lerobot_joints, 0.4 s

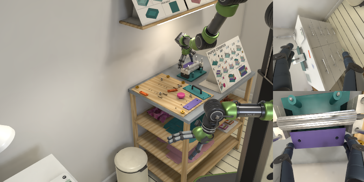R joints 79 27 52 -39 -65 -104, 128 -788 78, 0 1 -100, 80 61 0, 126, tips 0 -77 145, 12 75 146, -12 75 146. L joints -5 -26 121 0 -85 0, 416 191 159, 76 -7 -65, -64 6 -76, 126, tips 0 75 145, 12 -74 147, -12 -74 147. Torso joints 798. Base. Camera 657 1027 996, -6 -85 -52, -99 10 -6
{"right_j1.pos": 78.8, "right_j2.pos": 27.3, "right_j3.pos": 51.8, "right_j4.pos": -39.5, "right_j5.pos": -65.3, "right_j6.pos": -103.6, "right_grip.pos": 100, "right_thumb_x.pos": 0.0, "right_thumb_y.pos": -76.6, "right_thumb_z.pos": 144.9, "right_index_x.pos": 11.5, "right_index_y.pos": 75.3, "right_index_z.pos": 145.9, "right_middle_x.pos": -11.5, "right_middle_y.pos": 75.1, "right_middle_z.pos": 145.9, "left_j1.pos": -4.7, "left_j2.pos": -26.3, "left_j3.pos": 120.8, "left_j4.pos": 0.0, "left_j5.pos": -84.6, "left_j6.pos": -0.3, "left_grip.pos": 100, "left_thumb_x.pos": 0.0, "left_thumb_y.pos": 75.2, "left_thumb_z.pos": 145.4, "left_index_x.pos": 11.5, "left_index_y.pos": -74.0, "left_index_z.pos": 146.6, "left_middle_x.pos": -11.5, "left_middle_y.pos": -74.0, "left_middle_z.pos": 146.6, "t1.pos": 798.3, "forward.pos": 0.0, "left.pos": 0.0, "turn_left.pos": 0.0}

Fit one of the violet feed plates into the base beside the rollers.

{"right_j1.pos": 78.3, "right_j2.pos": 28.0, "right_j3.pos": 49.3, "right_j4.pos": -40.9, "right_j5.pos": -64.3, "right_j6.pos": -101.8, "right_grip.pos": 95, "right_thumb_x.pos": 0.0, "right_thumb_y.pos": -66.0, "right_thumb_z.pos": 149.0, "right_index_x.pos": 11.5, "right_index_y.pos": 67.1, "right_index_z.pos": 148.9, "right_middle_x.pos": -11.5, "right_middle_y.pos": 65.6, "right_middle_z.pos": 149.3, "left_j1.pos": -4.7, "left_j2.pos": -26.3, "left_j3.pos": 120.8, "left_j4.pos": 0.0, "left_j5.pos": -84.6, "left_j6.pos": -0.3, "left_grip.pos": 100, "left_thumb_x.pos": 0.0, "left_thumb_y.pos": 75.2, "left_thumb_z.pos": 145.4, "left_index_x.pos": 11.5, "left_index_y.pos": -74.1, "left_index_z.pos": 146.5, "left_middle_x.pos": -11.5, "left_middle_y.pos": -74.1, "left_middle_z.pos": 146.5, "t1.pos": 798.3, "forward.pos": 0.0, "left.pos": 0.0, "turn_left.pos": 0.0}
